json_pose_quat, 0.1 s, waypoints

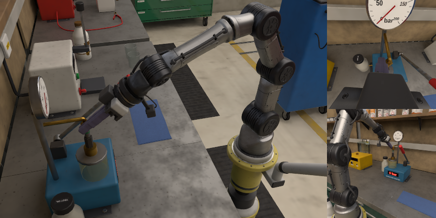R 543 61 286, 74 -13 -65, -17 -99 0, 0. Camera 489 659 781, -19 -77 -61, -97 24 0
{"arm": {"position": [0.543, 0.061, 0.286], "rotation": [0.035, 0.906, -0.079, 0.414], "gripper": 0.000}}

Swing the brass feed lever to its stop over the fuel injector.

{"arm": {"position": [0.531, 0.065, 0.295], "rotation": [0.037, 0.906, -0.080, 0.414]}}
